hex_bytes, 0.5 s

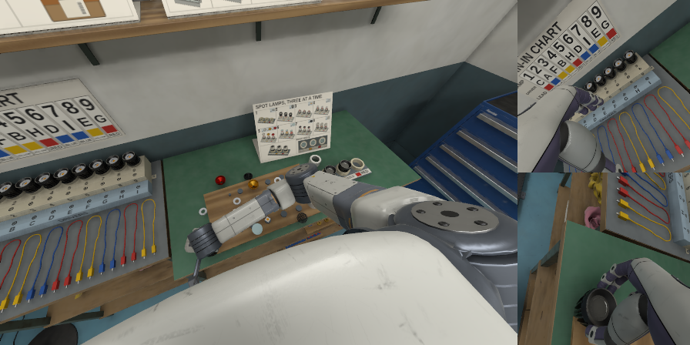R -191 691 138, 27 96 11, -95 25 16, 50, tips 15 13 124, 24 78 125, 6 78 125, -10 40 59, -21 40 53. L -571 345 89, 0 100 0, 37 0 -93, 96, tips 15 12 123, 21 -106 124, 4 -106 125, -13 -107 122, -28 -104 102. Base. Head -22 55. Camera 746, 0 82 57, 100 0 0

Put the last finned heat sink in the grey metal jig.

6655F072B7F2835918A1F8008008008008008008008008007F48097FC800800800800800800800800800000800800800800800800800800800800800800800800800800800800800800
